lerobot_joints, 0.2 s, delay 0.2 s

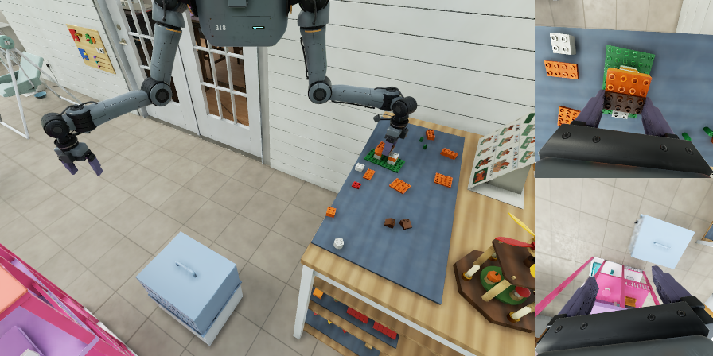R joints 16 15 41 74 2 -96 -45, 415 -602 1007, 0 0 -100, 0 100 0, 94. L joints 1 5 86 86 -49 -91 18, 132 634 941, 0 0 -100, -82 57 0, 63. Torso joints 670. Base. Camera 1125 180 1698, -71 -7 -70, -8 100 -2
{"right_j1.pos": 16.1, "right_j2.pos": 14.8, "right_j3.pos": 40.9, "right_j4.pos": 74.2, "right_j5.pos": 2.2, "right_j6.pos": -95.9, "right_j7.pos": -45.2, "right_grip.pos": 100, "left_j1.pos": 1.0, "left_j2.pos": 4.7, "left_j3.pos": 85.8, "left_j4.pos": 85.8, "left_j5.pos": -48.9, "left_j6.pos": -90.9, "left_j7.pos": 18.2, "left_grip.pos": 67, "t1.pos": 669.9, "forward.pos": 0.0, "left.pos": 0.0, "turn_left.pos": 0.0}

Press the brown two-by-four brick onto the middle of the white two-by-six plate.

{"right_j1.pos": 16.1, "right_j2.pos": 14.8, "right_j3.pos": 40.9, "right_j4.pos": 74.2, "right_j5.pos": 2.2, "right_j6.pos": -96.0, "right_j7.pos": -45.2, "right_grip.pos": 100, "left_j1.pos": -0.4, "left_j2.pos": 4.3, "left_j3.pos": 84.5, "left_j4.pos": 85.1, "left_j5.pos": -48.3, "left_j6.pos": -89.1, "left_j7.pos": 18.8, "left_grip.pos": 56, "t1.pos": 669.6, "forward.pos": 0.0, "left.pos": 0.2, "turn_left.pos": 0.0}
